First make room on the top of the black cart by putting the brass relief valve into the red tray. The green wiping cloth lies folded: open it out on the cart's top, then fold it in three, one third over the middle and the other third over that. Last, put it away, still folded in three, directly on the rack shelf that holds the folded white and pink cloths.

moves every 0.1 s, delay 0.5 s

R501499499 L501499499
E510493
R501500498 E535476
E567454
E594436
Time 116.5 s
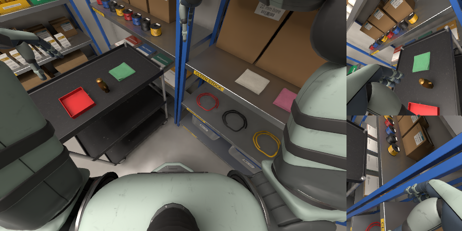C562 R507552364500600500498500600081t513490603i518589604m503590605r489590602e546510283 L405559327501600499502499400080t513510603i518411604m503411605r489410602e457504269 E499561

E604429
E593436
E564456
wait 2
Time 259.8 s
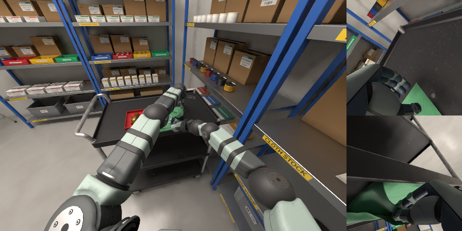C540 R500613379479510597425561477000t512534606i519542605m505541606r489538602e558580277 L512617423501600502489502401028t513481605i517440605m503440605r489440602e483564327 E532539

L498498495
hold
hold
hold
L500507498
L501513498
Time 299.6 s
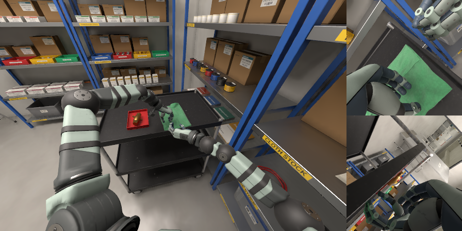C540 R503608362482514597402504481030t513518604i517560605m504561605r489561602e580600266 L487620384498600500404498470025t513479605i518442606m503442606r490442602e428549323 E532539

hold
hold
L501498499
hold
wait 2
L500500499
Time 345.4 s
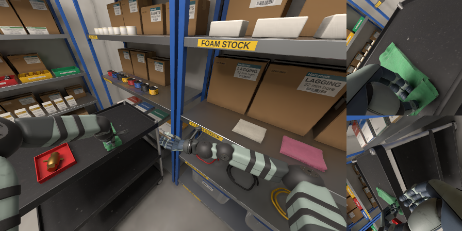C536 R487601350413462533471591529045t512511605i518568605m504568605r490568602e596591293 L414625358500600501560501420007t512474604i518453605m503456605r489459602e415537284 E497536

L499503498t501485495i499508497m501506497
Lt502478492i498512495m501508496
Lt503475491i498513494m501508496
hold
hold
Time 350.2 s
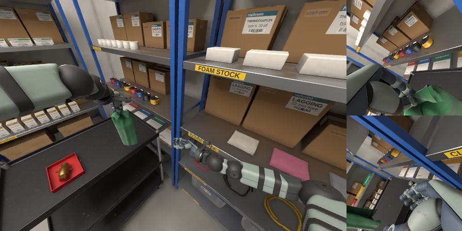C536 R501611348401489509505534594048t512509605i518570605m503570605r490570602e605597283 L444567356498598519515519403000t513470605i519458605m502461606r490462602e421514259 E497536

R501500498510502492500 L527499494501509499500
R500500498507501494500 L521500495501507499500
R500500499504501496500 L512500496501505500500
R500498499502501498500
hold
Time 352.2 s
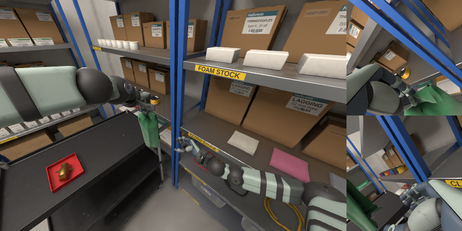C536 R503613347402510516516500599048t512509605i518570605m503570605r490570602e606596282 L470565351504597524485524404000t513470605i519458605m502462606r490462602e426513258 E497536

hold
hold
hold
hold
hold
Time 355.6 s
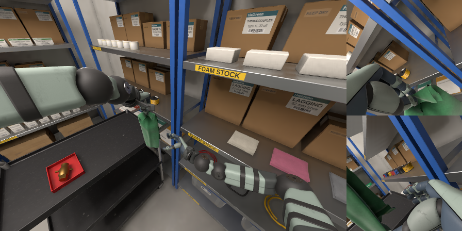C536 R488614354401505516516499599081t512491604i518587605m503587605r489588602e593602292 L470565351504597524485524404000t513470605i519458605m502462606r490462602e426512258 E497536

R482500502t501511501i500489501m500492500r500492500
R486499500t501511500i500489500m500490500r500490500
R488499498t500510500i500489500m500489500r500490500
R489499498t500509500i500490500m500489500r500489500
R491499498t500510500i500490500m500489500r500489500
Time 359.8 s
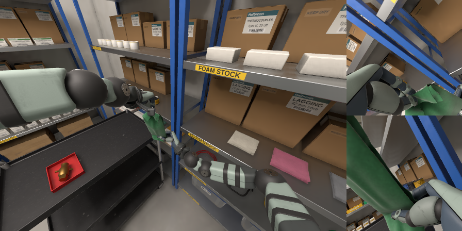C536 R483609361402505521518467593000t514533605i520543606m504541605r489538602e584604297 L478563347510595529470531409000t513470605i519458605m502462606r490462602e422513256 E497536

R530488509512502487500t502523490e518484492 L515503495502508499500
R530488510511502487500 L515504497502507499500
R530488510510502486500 L515505498501507499500
R530489510509502485500 L516506499501507499500
R530489510509503485500 L516508501501507499500
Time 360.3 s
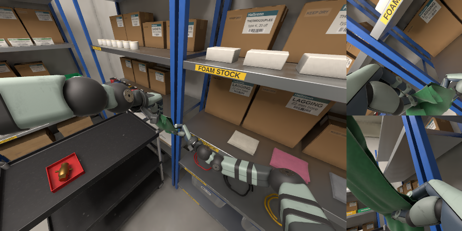C536 R498603367405516527512440579000t513534605i520543606m504541605r489538602e593598294 L486563344516593532458536416000t513470605i519458605m502462606r490462602e420514257 E497536

R530490510508503484500 L516509503501507499500
R530490510507504484500 L516511505501507500500
R530491510506504484500 L517512506501506500500
R530492511506504484500 L517513508500506500500
R530494511505505483500 L517515510500506500500
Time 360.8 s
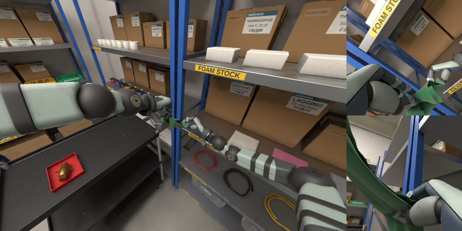C536 R515598373413534536497425566000t513534605i520543606m504541605r489538602e601588289 L495567344522592532448538424000t513470605i519458605m502462606r490462602e421516262 E497536

R529495512504505483500e505489495 L518517512500506500500
R530496513504505483500 L519518514500506500500
R531497515504505483500 L521520516499506500500
R532499516503506484500 L523523519499505501500
R531502518502506485500 L524525521499504501500
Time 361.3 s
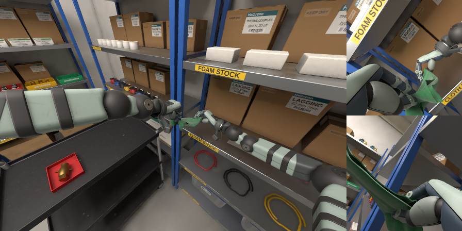C536 R532595380430554547479421558000t513534605i520543606m504541605r489538602e606578284 L504574349525592529439539430000t513469605i519458605m502462606r490462602e426519271 E497536

R530506519502505486500 L525525521499504501500
R529508519502505488500 L525525522499504501500
R526509519502504489500 L524525522499503501500
R524510518501504490500 L522524521499502501500
R520509516501504492500 L520522518499501501500
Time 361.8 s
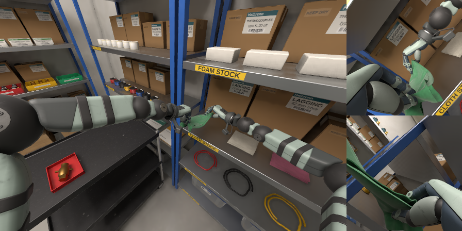C536 R550595389454568556461427556000t513534605i520543606m504541605r489538602e607573283 L517586359527593525432537436000t513469605i519458605m502462606r490462602e438528284 E497536

R515508512501503494500 L515517514500501501500
R510505508501502495500 L511511509500501501500
R504502503 L505505504500501500500
hold
hold
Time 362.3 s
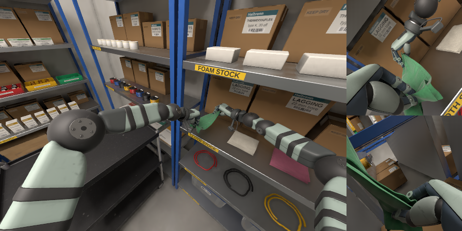C536 R565601400472574561452434558000t513534605i520543606m504541605r489538602e602572287 L529599370525594521428533438000t513469605i519458605m502462606r490462602e453543294 E497536

hold
R499499499
hold
R498501500 L499502499
R497503502501500500500 L499508500500499501500
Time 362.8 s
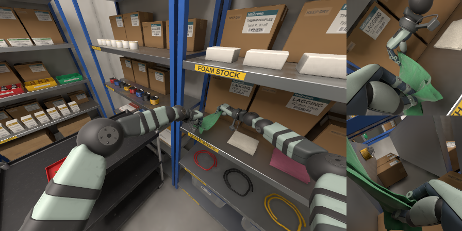C536 R568603402476575562450436558000t513534605i520543606m504541605r489538602e601572289 L532603373525595520427532439000t513469605i519458605m502462606r490462602e457548296 E497536

R497505504501499501500 L499513502
R497507506501499502500 L500516503499499501500
R497509507501500502500 L500516503499499501500
R497508508501499502500 L501516503499499501500
R499508508501499502500 L502515504
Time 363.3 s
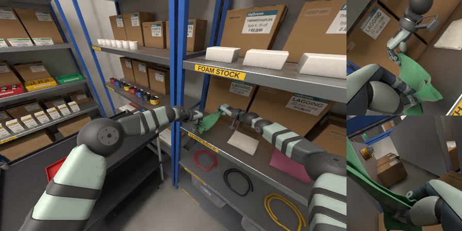C536 R567604403476574562451435558000t513534605i520543606m504541605r489538602e600573290 L532604374524595521428532439000t513469605i519458605m502462606r490462602e458549296 E497536

R500509508 L504515505500500501500
R502509508500500502500 L505514507499500501500
R505510508499500502500 L507511508499500501500
R508511506498501502500 L508509507
R510510502497501503500 L507507505
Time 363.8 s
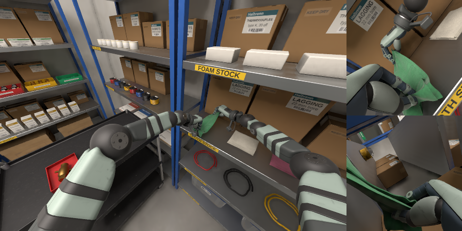C536 R567609408472572563452433556000t513534605i520543606m504541605r489538602e594579295 L533613376522596519428530437000t513469605i519458605m502462606r490462602e461556298 E497536

R511510496497502504500 L505504501500501500500
R510509489498503504500 L502502498500502500500
R509506486499503503500 L501501497501502500500
R508504485499503503500 L500500496501502500500
R504502488499502502500
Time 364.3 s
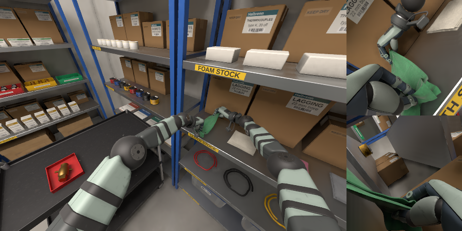C536 R570615413469573561455432558000t513534605i520543606m504541605r489538602e583587301 L537620381521596518427528437000t513469605i519458605m502462606r490462602e469567298 E497536

R501500493
hold
hold
hold
hold
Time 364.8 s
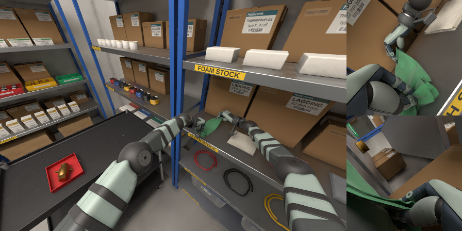C536 R575619408467573560462432562000t513534605i520543606m504541605r489538602e592587296 L539621381521596518425528440000t513469605i519458605m502462606r490462602e471571298 E497536

hold
R498498497
R497498497
hold
hold
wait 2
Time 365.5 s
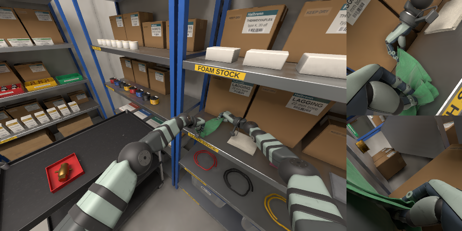C536 R575619408467573560462432563000t513534605i520543606m504541605r489538602e593587295 L539621381521596518425528440000t513469605i519458605m502462606r490462602e471571298 E497536

L498500497t501480492i498512495m502505497r499499500
Lt500491496i499502499m501496499r499493501
L498500497t499505499i499488500m500483501r499486501
L497500497t499511500i499484501m500482500r500482500
L497499496t500513500i499485498m501484499r500485500
L497498496500500500500i499490499m501493499r501492499
L497499496t500508500i499496499
L496499496r500499499
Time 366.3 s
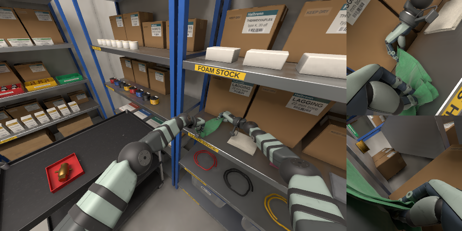C536 R575619407467573560462432563000t513534605i520543606m504541605r489538602e593586295 L539621381521596518425528440000t513469604i519458606m503458606r489458603e471571298 E497536

hold
L497499496t500503501i500500501
L497499496
L496499496
L496499496
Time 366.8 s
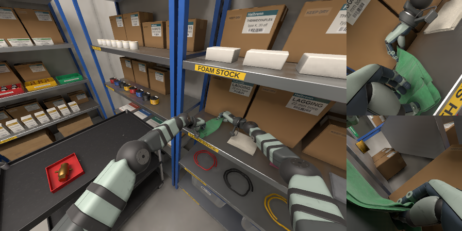C536 R575619407467573560462432562000t513534605i520543606m504541605r489538602e593586295 L538621381521596518425528440026t513480604i517441605m504441605r490441602e470569299 E497536

Lt500501501
L498499497
hold
Lt501500500
hold
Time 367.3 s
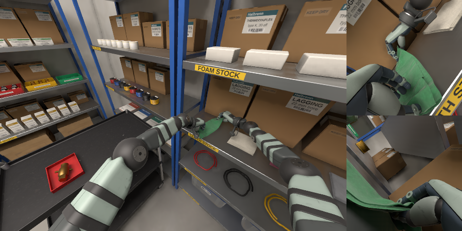C536 R575619407467573560462432563000t513534605i520543606m504541605r489538602e593586295 L537621380521596518425528439028t512482604i517441606m504441605r489441602e468566299 E497536

hold
Lt500499500
L498500497
hold
L498499497
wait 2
L498490498
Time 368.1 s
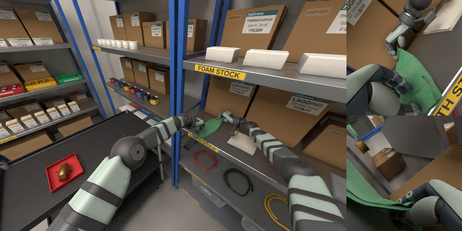C536 R575619407467573560462432563000t513534605i520543606m504541605r489538602e593586295 L537621379521596518425528440027t513480605i517441606m504441605r489441602e467566299 E497536

R499498497 L497481497t500502499m500499500r500499500
R501498496500501500500 L493475494500499500500t500505499i500496499m500496500r500495500
R503498496 L489474489499499501500t500508500i500492500m500492500r500492500
R505499495500501500500 L482472483498498502500t500510500i500490500m500490500r500490500e481469495
R507499495500502500500 L476472478498497503500t500509500i500491500m500491500r500491500
